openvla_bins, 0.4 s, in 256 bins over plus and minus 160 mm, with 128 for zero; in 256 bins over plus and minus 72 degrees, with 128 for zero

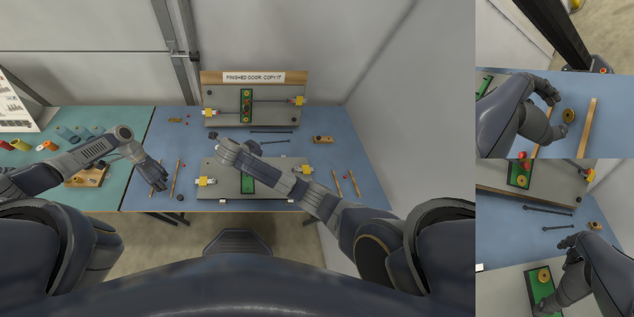R 41 -4 693, 2 48 88, 66 -66 34, 72, tips 15 -12 123, 16 105 124, 6 44 76, -10 40 66, -21 39 60. L -334 106 683, 0 50 87, -70 -62 35, 37, tips 15 -21 124, 24 -73 125, 7 -73 125, -10 -40 66, -21 -39 60. Base. Head 0 60. Camera 692, 0 -50 -87

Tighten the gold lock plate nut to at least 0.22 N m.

129 129 128 127 127 128 137 128 141 128 127 114 126 128 128 128 128 128 128 128 128 128 128 128 128 128 128 128 98 128 128 128 128 128 128 128 128 128 128 128 128 128 128 128 128 128 128 128 128
